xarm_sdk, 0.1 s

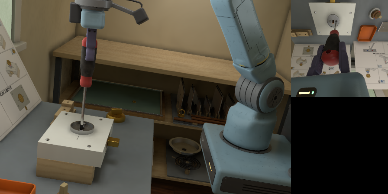R 528 346 260, -3 0 -100, -23 97 1, 31. Camera 413 990 411, -1 -95 -33, -99 -4 16
arm.set_servo_cartesian([527.9, 346.0, 259.6, 179.5, -1.9, -166.9])
arm.set_gripper_position(363)

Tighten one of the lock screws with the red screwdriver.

arm.set_servo_cartesian([535.2, 347.0, 256.6, 179.3, -2.1, -192.3])
arm.set_gripper_position(0)
